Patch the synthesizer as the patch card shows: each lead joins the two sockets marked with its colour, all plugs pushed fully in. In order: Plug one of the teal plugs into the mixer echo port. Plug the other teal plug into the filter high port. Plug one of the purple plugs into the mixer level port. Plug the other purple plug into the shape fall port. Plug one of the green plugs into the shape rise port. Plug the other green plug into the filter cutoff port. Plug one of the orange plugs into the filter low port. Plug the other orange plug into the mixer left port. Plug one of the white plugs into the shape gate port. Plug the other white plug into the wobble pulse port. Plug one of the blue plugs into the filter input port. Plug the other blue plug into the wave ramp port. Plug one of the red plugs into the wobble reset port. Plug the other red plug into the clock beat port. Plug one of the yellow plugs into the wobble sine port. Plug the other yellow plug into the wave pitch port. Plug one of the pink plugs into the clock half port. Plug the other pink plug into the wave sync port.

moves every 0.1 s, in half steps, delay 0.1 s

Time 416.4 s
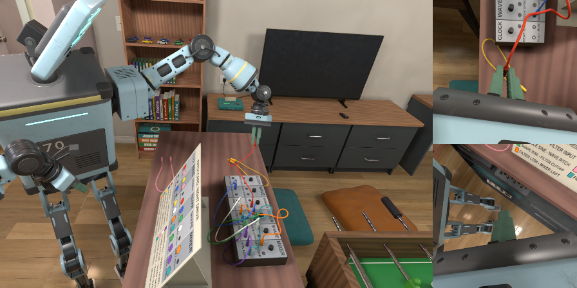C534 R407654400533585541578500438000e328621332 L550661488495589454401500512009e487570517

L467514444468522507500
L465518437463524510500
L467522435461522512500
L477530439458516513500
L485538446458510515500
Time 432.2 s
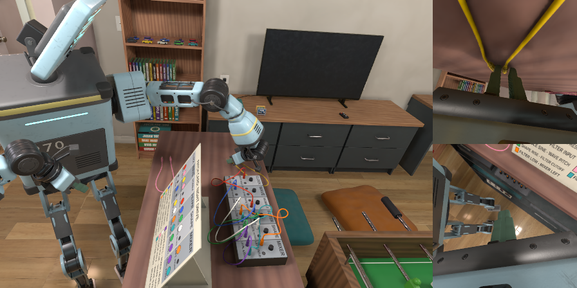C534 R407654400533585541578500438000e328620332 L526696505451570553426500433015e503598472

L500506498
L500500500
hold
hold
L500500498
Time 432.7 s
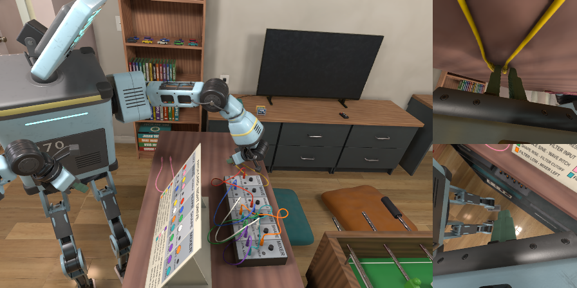C534 R408654400533585541578500438000e328620332 L526696505451569553426500433015e503598472

hold
hold
L500500500500498500485
hold
hold
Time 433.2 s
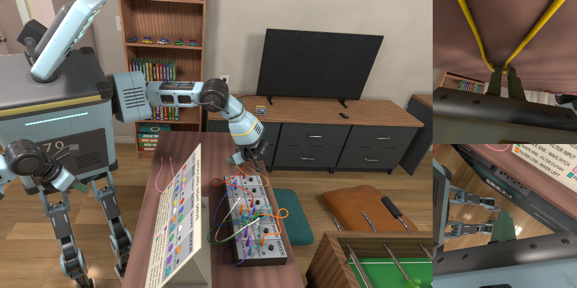C534 R408654400533585541578500438000e328620332 L526696505451569553427500432009e503598472

hold
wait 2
L497482503498504498500
L494460509495508495500
L486434515492510492500
L481416522490512492500
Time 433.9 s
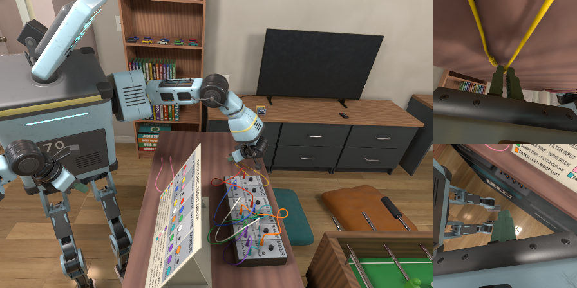C534 R408654400532585541578500438000e328620332 L526692505454572552425500434008e502592473

L474406525488516491500
L471400522488516491500
L470396514488518491500e434388549
L469396503487520493500e424396575
L469400493487520493500e417410586
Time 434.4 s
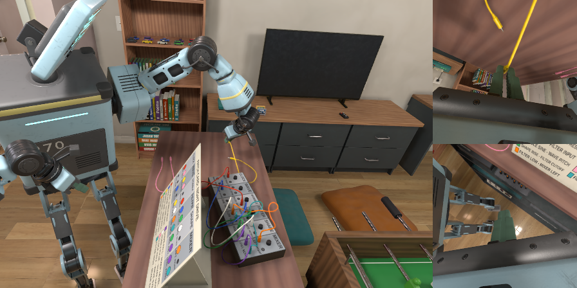C534 R408654400532585541578500438000e328620332 L519664508471583547415500448008e484555486

L469402485489522493500e414430591
L470402479489522495500e413448604
L468404478486522497500e417472613
L468404479484522497500e421490614
L466406478487522495500e429506605
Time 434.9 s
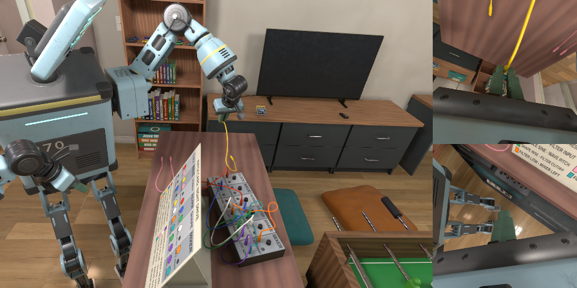C534 R408654400533585541578500438000e328620332 L512640504484590542406500465008e465543508

L464406476486522497500e436516592
L459410472484524498500e449528583
L448418468482526498500e460544585
L438430464480530500500e477560583
L433448462479530502500e498570571
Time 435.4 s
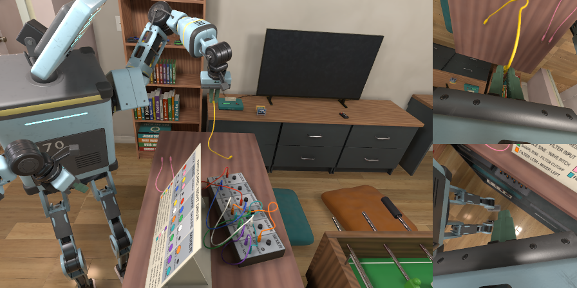C534 R408654400533585541578500438000e328620332 L501614497497595530401501488008e448549535

L433462462481526502500e507562553
L445476469485522501500e499536531
L458486476489516502500e495514513
L477492485495508503500
hold
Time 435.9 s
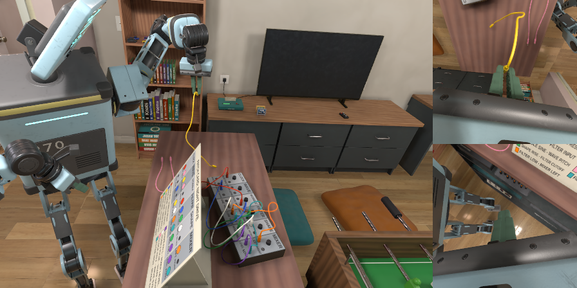C534 R407654400533585541578500438000e328620332 L485604489503599516401501511008e446561547

L500502498
hold
hold
hold
hold
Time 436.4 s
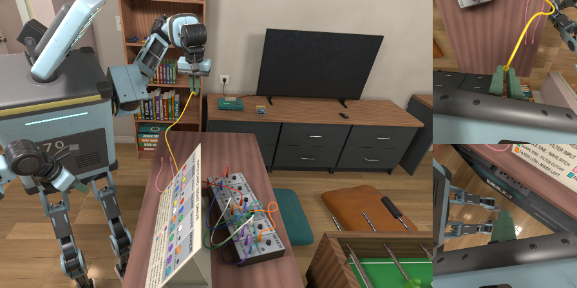C534 R407654400533585541578500438000e328620332 L484604488502599515401500512008e447561547

hold
hold
hold
hold
L495506515496502501500
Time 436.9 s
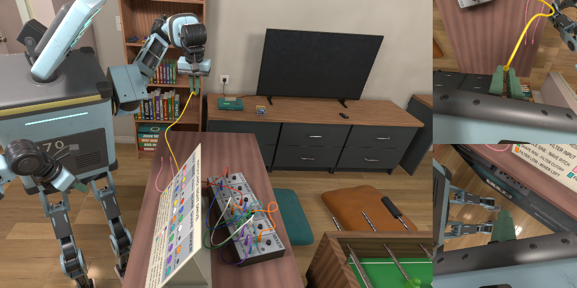C534 R408654400533585541578500438000e328620332 L484604488502599515401500512008e447561547

L490512535494504501500
L483518556494506501500
L479524567491506502500
L483536568487508503500
L493548560485510503500
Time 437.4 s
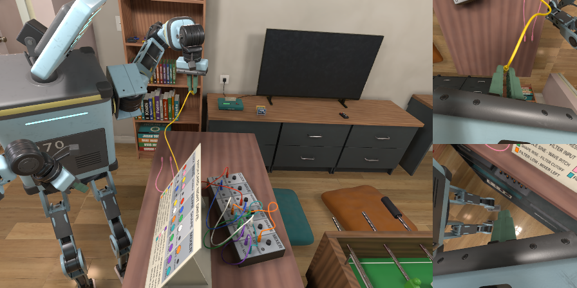C534 R407654400533585541578500438000e328620332 L481608499501600509401500516008e438571556

L515560526481512504500
L538566486476514505500e527562516
L554560459476512507500e554548504
L559550446476510505500e563532494
L559536439476510505500e569524487
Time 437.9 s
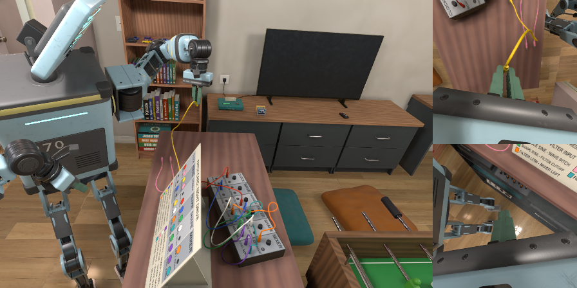C534 R408654400533585541578500438000e328621332 L489626500495599487404499527008e442591563

L559524435478508505500e574520482
L562520432478508505500e577518474
L563520430478508505500e576520470
L560520431480510506500e573520465
L558520431480512506500e572522461
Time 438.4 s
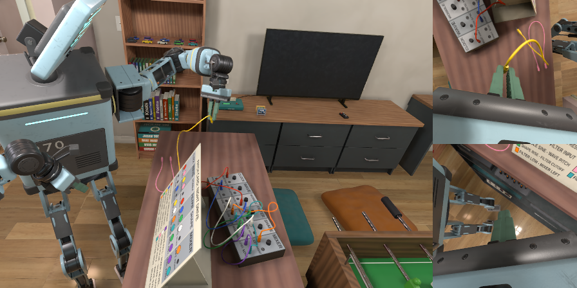C534 R408654400533585541578500438000e328620332 L505633482487594467407500536008e463596555

L556522431482514508500e571524456
L556522431482516506500e571524450
L556524433484516507500
L554526432484514509500
L550532431484512509500
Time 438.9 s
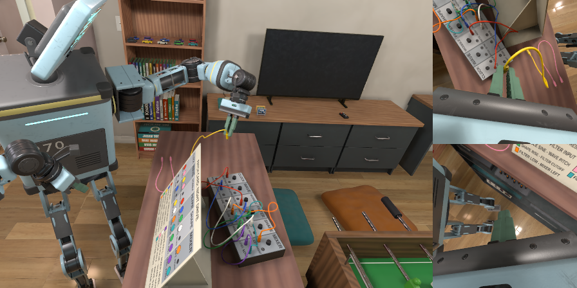C534 R408654400533585541578500438000e328621332 L519638465476586456412500548008e479602544

L544538430484510507500
L536544430486506507500
L529550433488502508500
L524548438488500508500
L522544446489500506500
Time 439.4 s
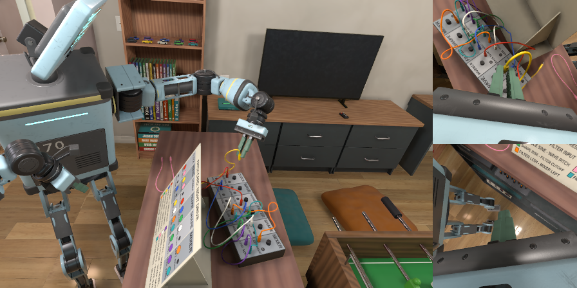C534 R408654400533585541578500438000e328620332 L531650446464577447417499555008e493609527

L518536457491498504500
L511524470493498503500
L505512485
L501504496500500500500
hold
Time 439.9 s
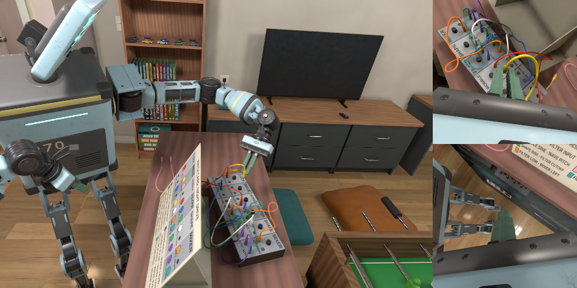C534 R408654400533585541578500438000e328620332 L535658435462571441416500555008e497613519

hold
hold
hold
L494506501500498500500
L485516501500496500500
L479526502500494500500
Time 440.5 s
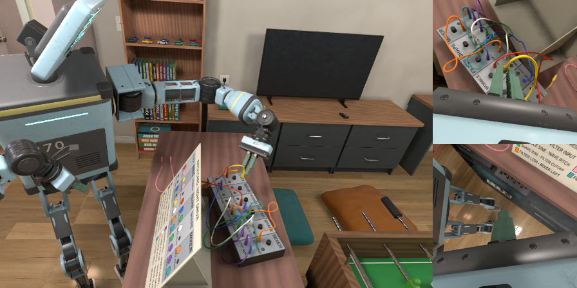C534 R408654400533585541578500438000e328621332 L533660435463572441416500554008e497613519

L473532500500492500500
L469538499500492500500
L468540497500492500500
L470540489500492500500
L471538483
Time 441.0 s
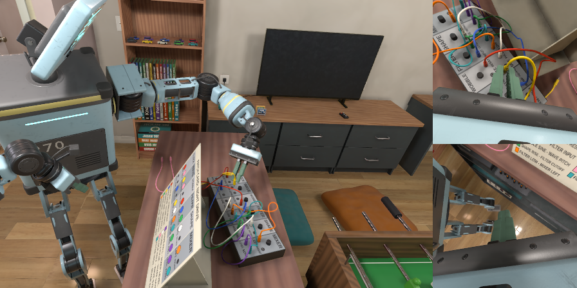C534 R407654400533585541578500438000e328621332 L526669435467572439412500547008e494612525

L476536480502498500500
L480532477
L486522479
L491516486
L495508493
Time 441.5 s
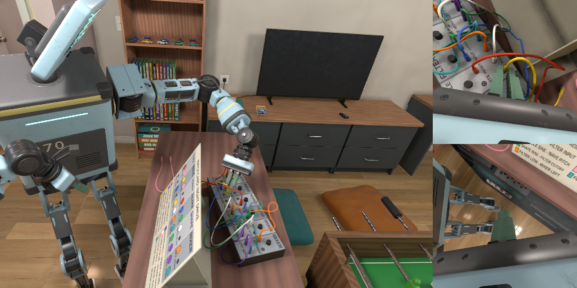C534 R408654400533585541578500438000e328621332 L520677429468572439411500546008e495613523

hold
L500500500
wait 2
L502504498498500500500
L502508498
L502510498498500502500
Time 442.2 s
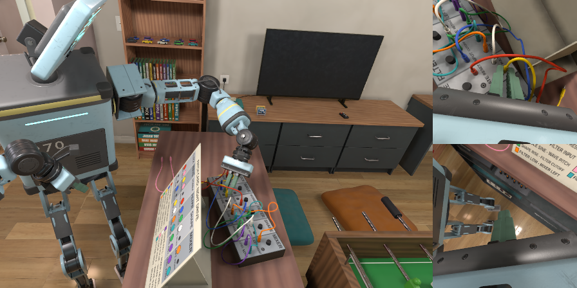C534 R407654400533585541578500438000e328621332 L520679429468572438411500546008e495614523

L502508498
L500510500
L500510500
L500510500
L500512500
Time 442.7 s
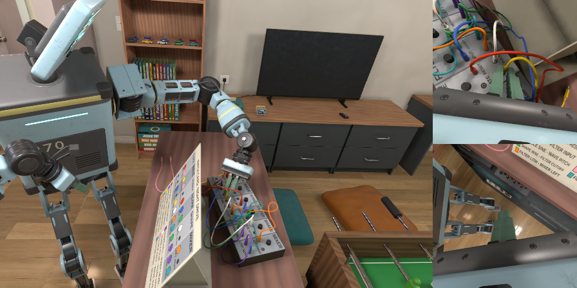C534 R407654400533585541578500438000e328621332 L520681428467571437411500546008e496615522

L500514500
L500516500
L500520500
L500520500
L500500500
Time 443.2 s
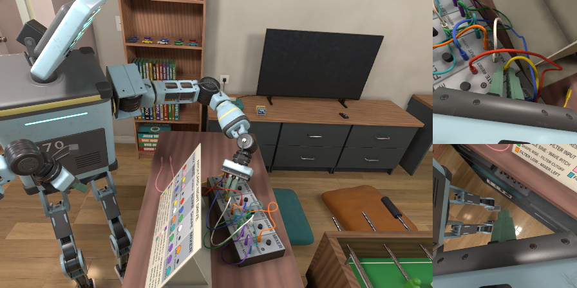C534 R407654400533585541578500438000e328621332 L520682428467570437411500546008e496615521

hold
hold
hold
hold
hold
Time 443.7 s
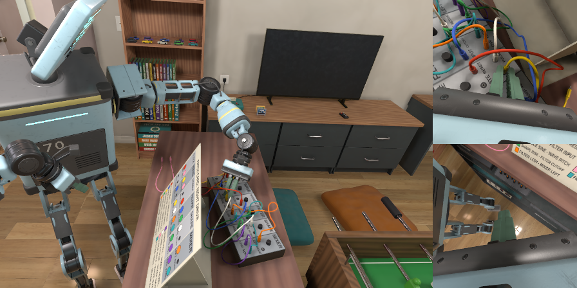C534 R407654400533585541578500438000e328621332 L520683428468571437411500546008e496615522

L500502500
L500506500
hold
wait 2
L500512500
L502518502502500498500
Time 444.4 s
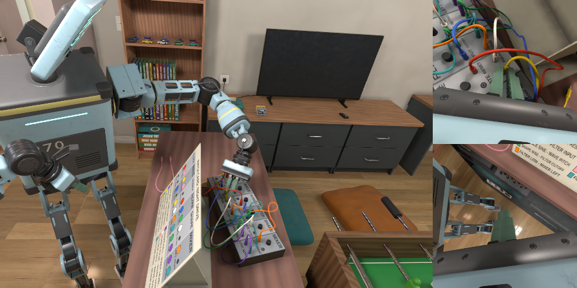C534 R407654400533585541578500438000e328621332 L520683428467571437411500546008e496615521

L502522502
L503528503507498497500
hold
hold
L503530503507500497500
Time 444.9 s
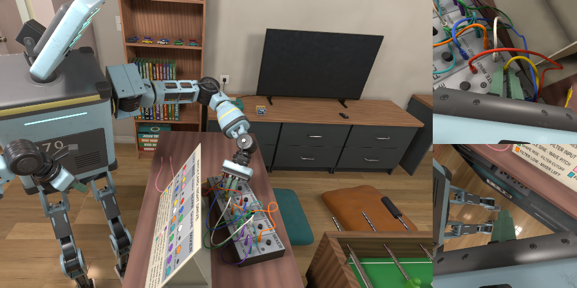C534 R407654400533585541578500438000e328621332 L520683428468571437411500546008e496616521

L503534503509500496500
L503538503511500496500
L503538503511500496500
L503536503
hold
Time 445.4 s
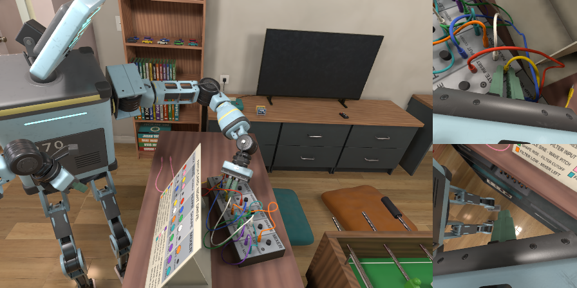C534 R407654400533585541578500438000e328621332 L520684428468572439411500546008e496616520

hold
hold
L502520502507498495500
L502508502507498495510
L502506502505500497509
L502504502
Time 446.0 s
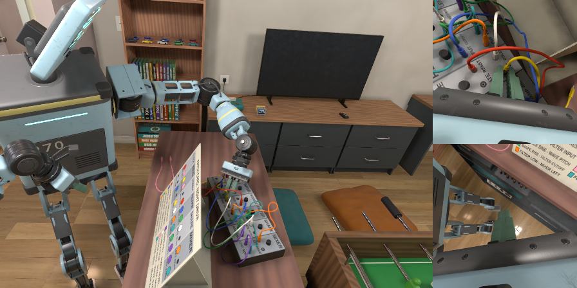C534 R407654400533585541578500438000e328621332 L520685428469574440411500546009e496616521

L500500500
hold
hold
hold
hold
hold
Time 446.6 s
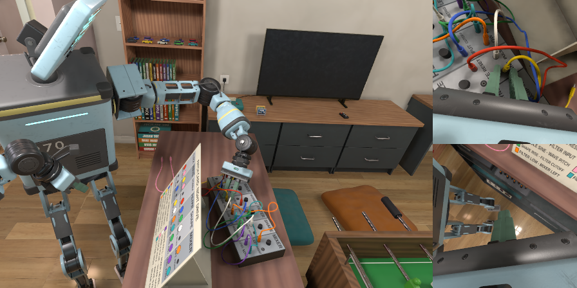C534 R408654400533585541578500438000e328620332 L520685429470575441411500546017e496616521

hold
L505484507504500499500
L507462516509500498500
L511438525513500495500
L514424530516500493500
L515420532516500491500
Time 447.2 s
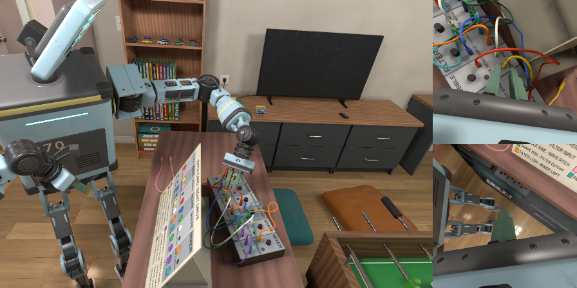C534 R407654400533585541578500438000e328620332 L523672433473581448411499546017e495612524

L514428530514500493500
L511442523511500494500
L509460516509500496500
L505480507
L502494502
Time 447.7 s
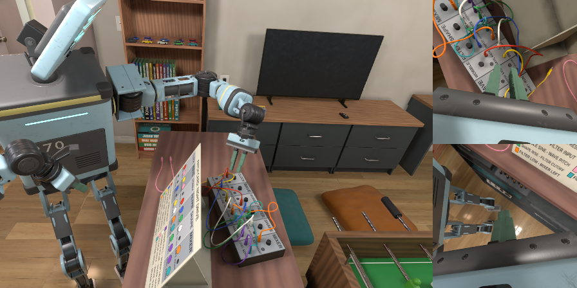C534 R407654400533585541578500438000e328620332 L526658439477587456411500545017e493609527

L500500500
hold
L500502502500502500523
L495500511505512497500
L490498525510522494500
L487496542512536490500
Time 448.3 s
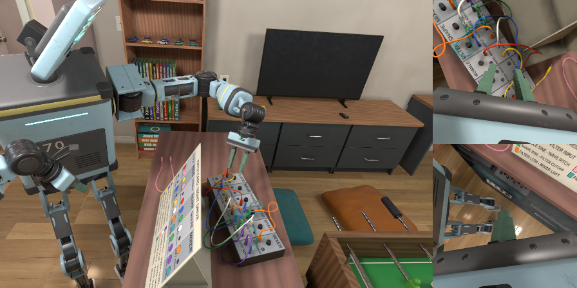C534 R408654400533585541578500438000e328621332 L525658440476588458413500549040e493609527

L484496556515546487500
L482494562518552484500
L482494564518554482500
L482494562515554479500
L485494560513554478500
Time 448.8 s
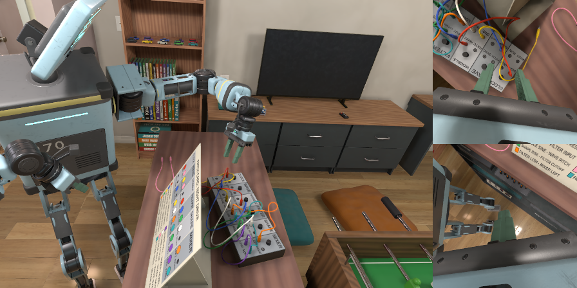C534 R408654400533585541578500438000e328620332 L521657455476595482441501581040e491607530

L484496554511556478500e479490528
L482498545507556477500
L482498537505556479500
L481502529502556480500
L480504518500558482500
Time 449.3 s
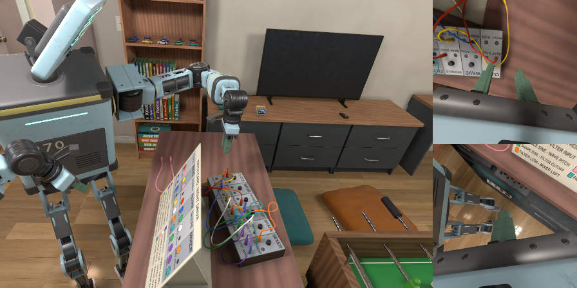C534 R408654400533585541578500438000e328620332 L516655469492600499491501600040e485603538

L479506510498558481500
L478508505496558483500e472494526
L477508503495558485500
L475506501493558486500
L476506499491558486500
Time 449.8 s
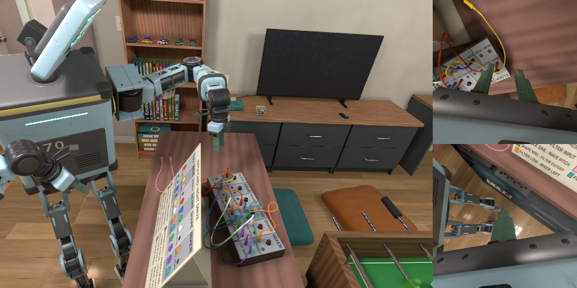C534 R408654400533585541578500438000e328621332 L511657472508600496546500589040e477600546

L476506499489558487500
L474506498486558489500
L474508498486558491500e456504531
L471508500486558491500e457508527
L472506498485560493500e459510526
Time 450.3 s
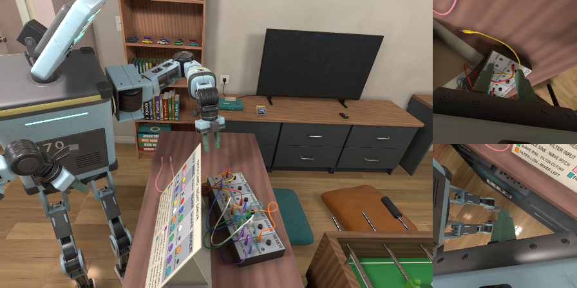C534 R407654400533585541578500438000e328621332 L503659471512597478586501551040e466598554

R500500500 L470506497485558495500e465512521
L471506500484554497500e469514518
L475504501486548497500
L482504500490538500500
L486502499494526501500
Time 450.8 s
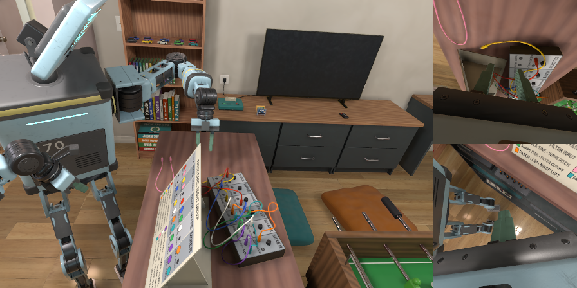C534 R407654400533585541578500438000e328621332 L495661471499592460600500498040e456601560

L492502500496514501500
hold
L500500500500500500500
hold
L500502498500502500496
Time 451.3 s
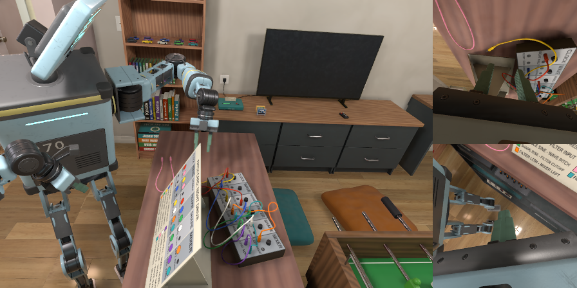C534 R407654400533585541578500438000e328621332 L494661471495590458599500489040e456602560

L495512493496506499500
L489524487490514500500
L480540479483524502500
L475552472478530505500
L472558467478532507500e527534488
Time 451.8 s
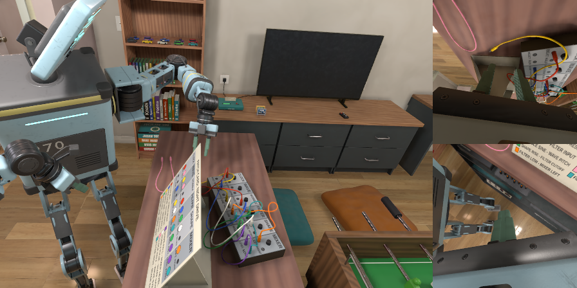C534 R407654400533585541578500438000e328621332 L491666468489587452598500478036e457604560

L471560465480532508500e534536485
L471560463482528506500
L476558462487524505500
L480554463491518504500
L483546466495512503500
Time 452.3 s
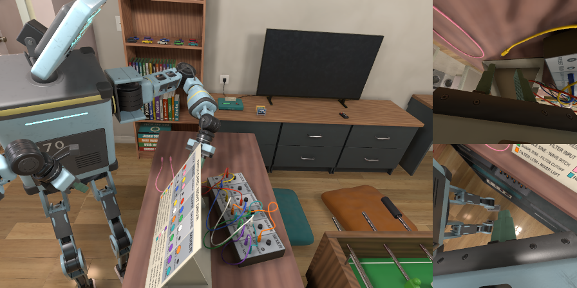C534 R407654400533585541578500438000e328620332 L483683459469576443588500452036e468612554

L488536473498508502500
L492526482498504502500
L494514490
L498504498
hold
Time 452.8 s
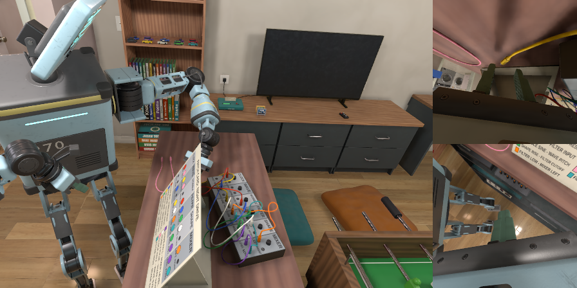C534 R408654400533585541578500438000e328620332 L480692452463573443584500446036e477614547

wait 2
L500500500500500500486
L498504498500502500500
L498508498
L500510498500502500500
L498510498
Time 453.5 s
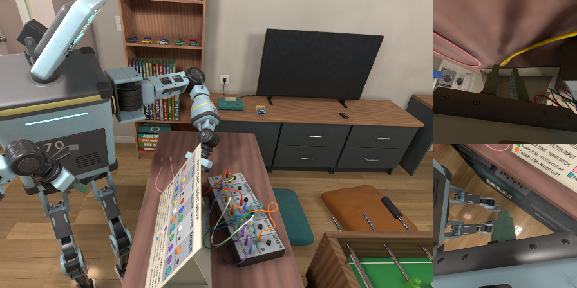C534 R407654400533585541578500438000e328621332 L480692452463573443584500445022e477614546

L498510498
L500510500
L500510500
L500510500
L500510500
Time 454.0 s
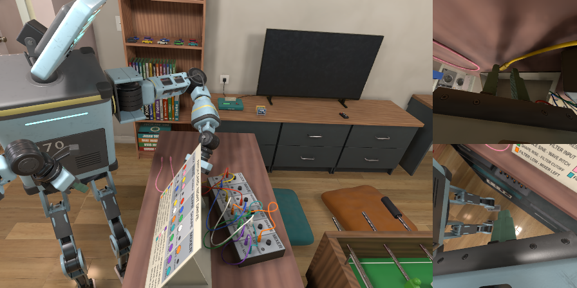C534 R407654400533585541578500438000e328621332 L480695451462573443583500445022e479614544

L500510500
L500510500
L500500500
hold
hold
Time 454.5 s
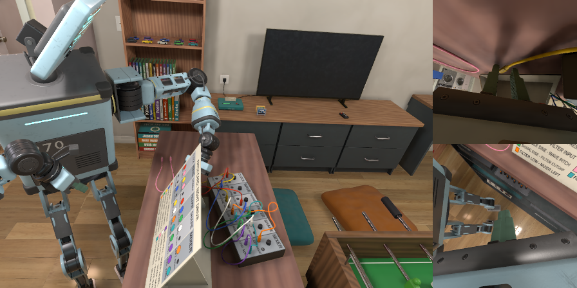C534 R407654400532585541578500438000e328621332 L480696451462573443583500445022e479614544

hold
hold
hold
L500500500500500500478
hold
hold
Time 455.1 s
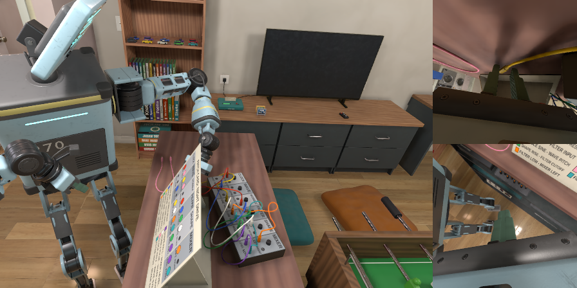C534 R408654400533585541578500438000e328621332 L480696451462573443583500445014e479614544

hold
hold
hold
L507490516502504498500
L515476532505508497500
L524462548507514495500
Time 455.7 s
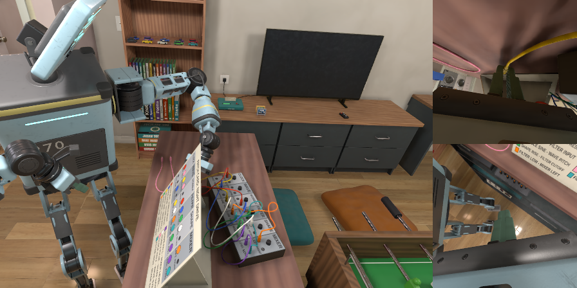C534 R408654400533585541578500438000e328621332 L481695454462574445582500443008e479614545

L532452560510518492500
L541442564515524487500
L548438562518530484500e488496508
L556436553521536480500e502498498
L561432546522540476500e515494489
